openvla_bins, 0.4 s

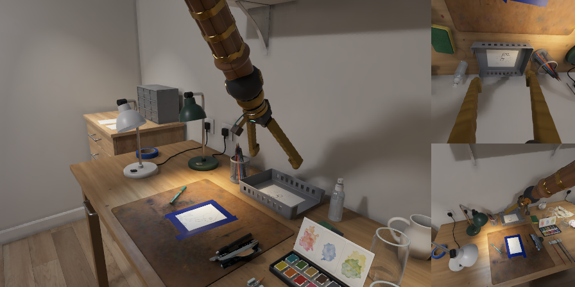R 199 45 917, 39 64 66, -74 -22 64, 140. Camera 1254, 1 -95 -31

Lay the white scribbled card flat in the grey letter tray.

done
